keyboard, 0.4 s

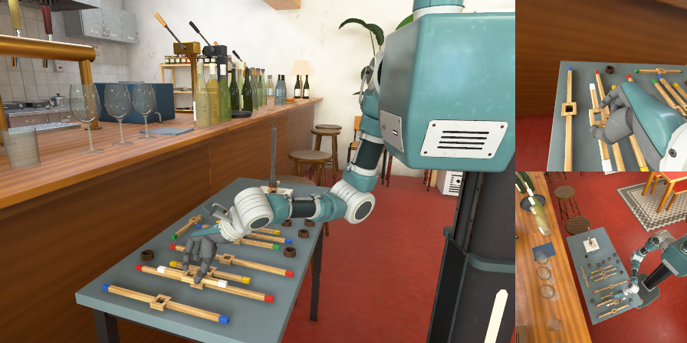R -149 430 639, -33 91 -27, -66 -2 75, 21, tips 15 21 124, 15 72 126, 6 44 66, -10 40 59, -21 40 54. Base. Camera 1215, 0 28 96, 100 -1 0

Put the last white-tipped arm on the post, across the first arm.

> d26 r62 w79 x15 thumb 0 3 -1 index 0 -3 -1 middle 0 1 -1 ring -1 2 -1 little 0 1 -2
